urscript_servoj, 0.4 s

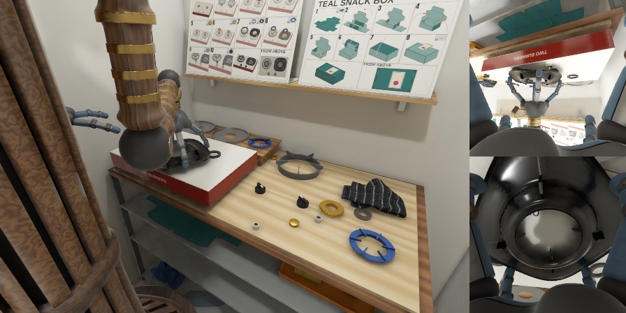R joints 5 -8 -18 112 -2 -104 -18, 460 -131 925, 0 1 -100, 86 52 0, 195, tips 0 -124 168, 125 0 168, 1 125 168, -124 0 169. L joints -2 -47 1 138 32 -64 -97, 315 111 1010, 43 -47 -77, 15 88 -46, 195, tips 0 137 159, 138 0 162, 0 -138 161, -138 0 162. Torso joints 616. Base. Camera -374 -473 1362, 88 11 -47, 12 -99 -1
servoj([0.0806, -0.1318, -0.3168, 1.9476, -0.0322, -1.8227, -0.3164]) # right
rq_move(0) # right
set_thumb([0.000, -0.124, 0.168]) # right
set_index([0.125, 0.000, 0.168]) # right
set_middle([0.001, 0.125, 0.168]) # right
set_ring([-0.124, 0.000, 0.169]) # right
servoj([-0.0415, -0.8285, 0.0250, 2.4170, 0.5577, -1.1248, -1.6997]) # left
rq_move(0) # left
set_thumb([0.000, 0.137, 0.159]) # left
set_index([0.138, 0.000, 0.162]) # left
set_middle([0.000, -0.138, 0.161]) # left
set_ring([-0.138, 0.000, 0.162]) # left
set_torso([0.616])
set_base([0.000, 0.000, 0.0000])

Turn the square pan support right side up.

servoj([0.0770, -0.1350, -0.3194, 1.9680, -0.0431, -1.8360, -0.3087]) # right
rq_move(2) # right
set_thumb([0.000, -0.089, 0.179]) # right
set_index([0.072, 0.000, 0.181]) # right
set_middle([0.000, 0.070, 0.181]) # right
set_ring([-0.070, 0.000, 0.181]) # right
servoj([-0.0409, -0.8244, 0.0237, 2.4205, 0.5505, -1.1375, -1.6910]) # left
set_middle([0.000, -0.138, 0.162]) # left
set_torso([0.615])
set_base([0.000, 0.000, 0.0006])
